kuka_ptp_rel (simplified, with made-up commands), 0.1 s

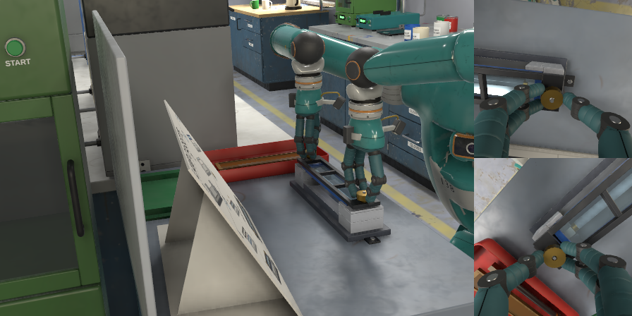R joints 85 103 -35 140 112 -91 33, 336 -276 908, 0 1 -100, 85 53 1, 18, tips 0 -18 145, 12 17 146, -12 17 147. L joints 140 43 -90 105 -69 79 162, 427 -17 907, 0 1 -100, 27 96 1, 22, tips 0 20 146, 12 -18 147, -12 -19 147. Torso joints 353. Base. Camera 1183 711 1334, -52 -79 -32, -83 56 -6

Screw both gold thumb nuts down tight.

R: GRIP(2.6)
L: PTP_REL {A1 -0.13, A2 -0.05, A3 0.13, A4 -0.13, A5 -0.02, A6 0.22, A7 -1.21}
L: GRIP(17.6)
L: SET_thumb({thumb_x 0.0, thumb_y -1.3, thumb_z -0.9})
L: SET_index({index_x 0.0, index_y 1.1, index_z -0.9})
L: SET_middle({middle_x 0.0, middle_y 1.1, middle_z -1.0})
